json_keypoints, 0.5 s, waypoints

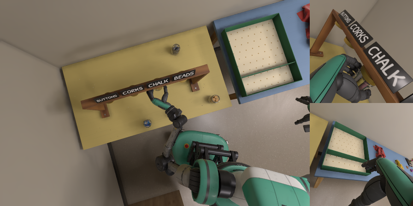R 445 -221 352, 0 0 -100, 100 0 0, 96, tips 15 -12 123, 21 106 124, 4 106 125, -13 107 122, -28 104 102. L 484 478 297, 96 19 -20, 19 -98 -2, 49, tips 15 -14 125, 21 -78 126, 4 -79 126, -13 -77 121, -28 -74 109. Base. Camera 327 463 1247, 7 2 -100, 14 -99 -1
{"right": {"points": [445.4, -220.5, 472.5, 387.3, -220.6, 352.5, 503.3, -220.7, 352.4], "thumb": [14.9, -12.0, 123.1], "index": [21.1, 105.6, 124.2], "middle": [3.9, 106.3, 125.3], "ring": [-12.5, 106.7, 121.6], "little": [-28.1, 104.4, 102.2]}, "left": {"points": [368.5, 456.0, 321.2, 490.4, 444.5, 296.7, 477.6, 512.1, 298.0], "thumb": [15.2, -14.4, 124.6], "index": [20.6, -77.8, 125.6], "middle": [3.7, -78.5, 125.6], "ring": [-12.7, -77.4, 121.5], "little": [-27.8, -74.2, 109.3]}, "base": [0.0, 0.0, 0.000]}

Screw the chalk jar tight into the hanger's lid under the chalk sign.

{"right": {"points": [446.4, -220.7, 472.8, 388.3, -220.7, 352.8, 504.3, -220.7, 352.8]}, "left": {"points": [393.0, 404.1, 318.3, 501.1, 457.0, 292.7, 466.8, 499.5, 294.0], "thumb": [14.7, -41.1, 118.6], "index": [20.2, -63.2, 123.3], "middle": [4.2, -70.0, 124.1], "ring": [-12.3, -74.4, 121.6], "little": [-27.7, -74.0, 109.3]}, "base": [-0.1, 0.0, 0.000]}
